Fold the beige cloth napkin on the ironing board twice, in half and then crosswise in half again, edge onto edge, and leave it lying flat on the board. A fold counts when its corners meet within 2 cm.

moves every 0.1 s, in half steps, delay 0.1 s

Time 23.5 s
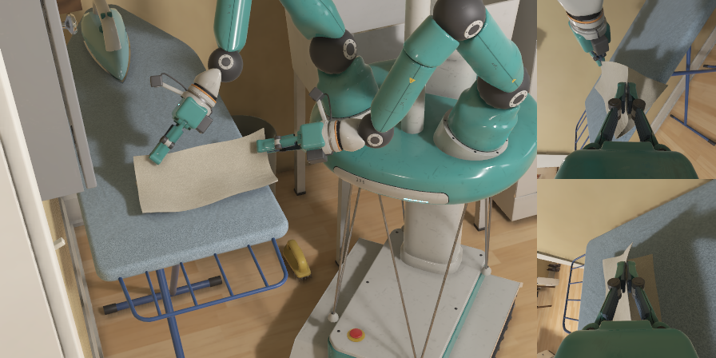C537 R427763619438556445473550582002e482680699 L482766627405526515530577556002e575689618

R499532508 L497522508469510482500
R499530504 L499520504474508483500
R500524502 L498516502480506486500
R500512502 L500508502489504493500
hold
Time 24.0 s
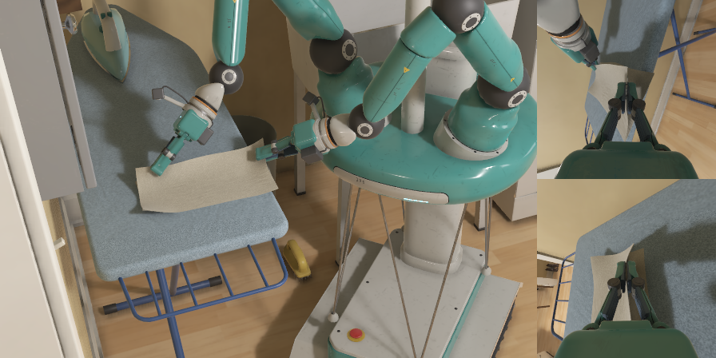C537 R427770620437556445473550582002e478682696 L481771628410541515544582537002e574688621

hold
hold
R500498500498500500500
hold
hold
hold
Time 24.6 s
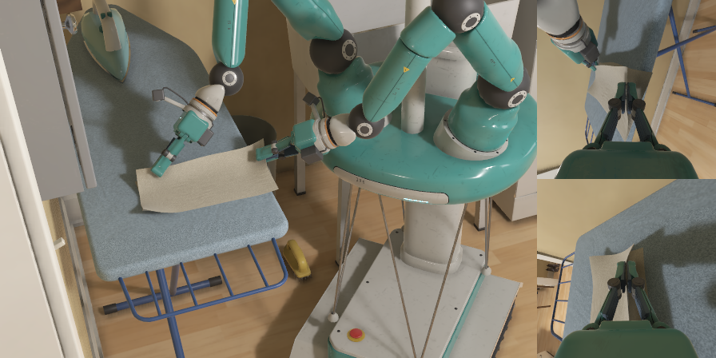C537 R427770620437555445473550582002e478683695 L481772629410541515544582536002e574688621

hold
L500498500
hold
R500496502500500500532 L500498500500500500526
hold
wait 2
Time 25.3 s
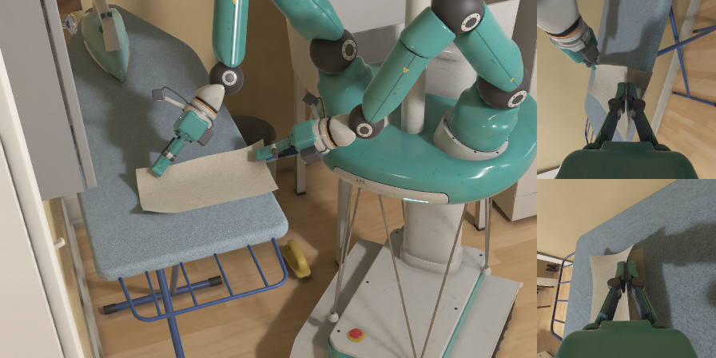C537 R427770620437556445473550582003e478682695 L481772628410541515544582537002e574688621

hold
hold
hold
hold
R497496504502500502500 L506496501
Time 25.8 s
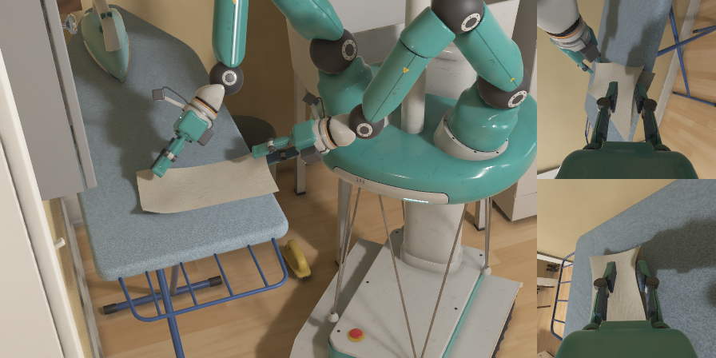C537 R427770620437556445473550582034e478682695 L481772628410541515544582537028e574688621

R486494516508500503500 L516494502
R479488523513500504500 L526492499
R482480518513500504500 L531488490
R489468509517500506500 L533486476
R496448500523500509500 L537484459
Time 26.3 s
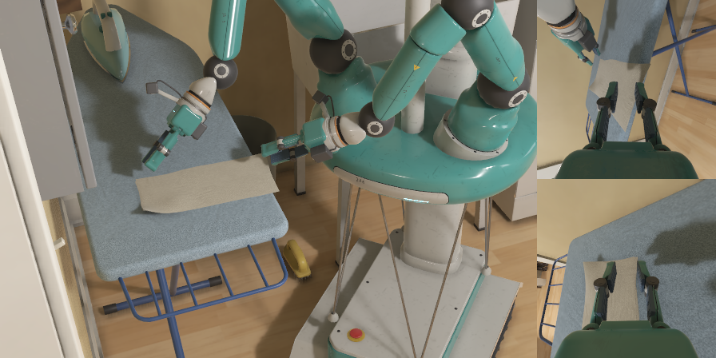C537 R422766624435559452471540587034e480681698 L488770626410541515544582537028e580686620

R505440495523504505500 L542480446
R516454496510512497500 L545478440
R524470501497520490500 L544478436
R535478504488524485500 L544480432
R549482506484526484500 L545478428
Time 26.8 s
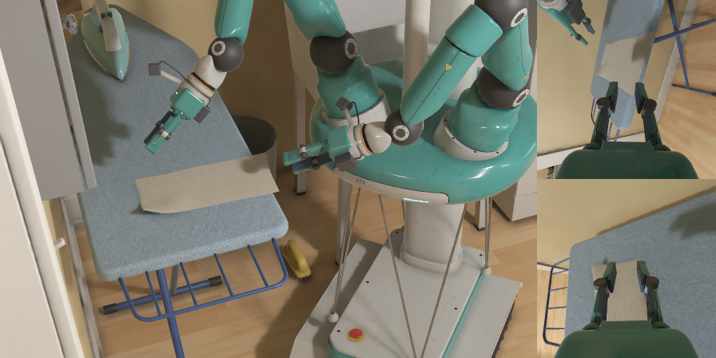C537 R427756623432564463484536592034e486678701 L500765609410541515544582537028e595684615

R562484508482528484500 L547476424
R566486510482528484500 L546478420
R570490509482526484500 L546478416
R572492509482526484500 L539480427
R572492509484526484500 L521488461
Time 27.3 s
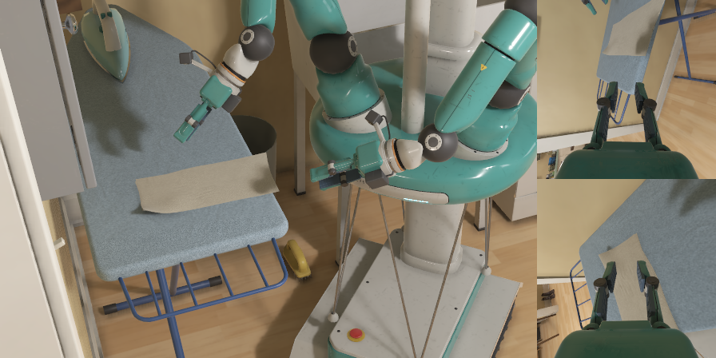C537 R446753626434568469514552585034e491675705 L512759587410541515544582537028e606686611

R567494508484526484500 L505494491
R563498506482528484500
R563500504482528484500 L500498502
R567504504484526484500
R569506503484526484500
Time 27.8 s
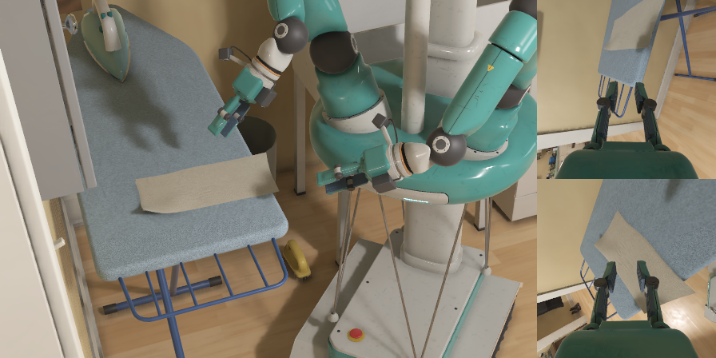C537 R464753627437573474542560568034e494674705 L513759586410541515544582537028e607686610

R569508503482526482500
R565510502482526482500
R557514503484528484500
R545516502484528484500
R530520500484524484500
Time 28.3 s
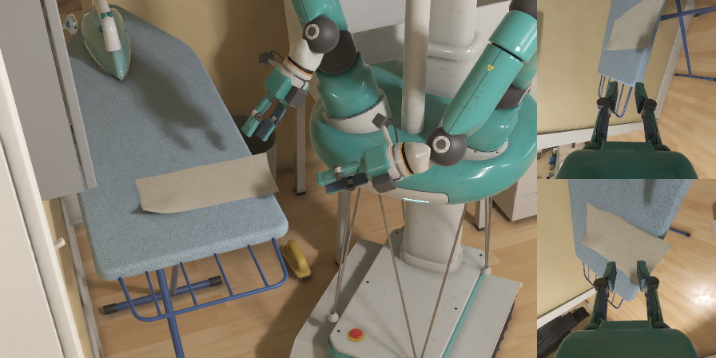C537 R480756628442578477566561544034e497673701 L513759586410541515544582537028e607686610

R516530500484522486500
R506550501486522488500
R502552500489516489500
R500530500
R500506502498502498500
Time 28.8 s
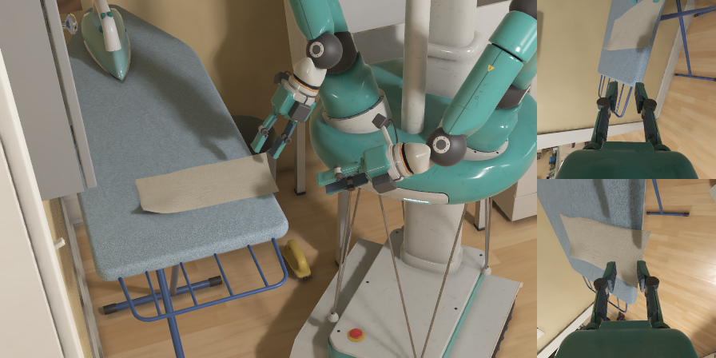C537 R483767628447581477577558526034e497674695 L513759586410541515544582537028e607686610

hold
hold
hold
R498520500498502498522
R498540498494504497500
R500542498494504497500
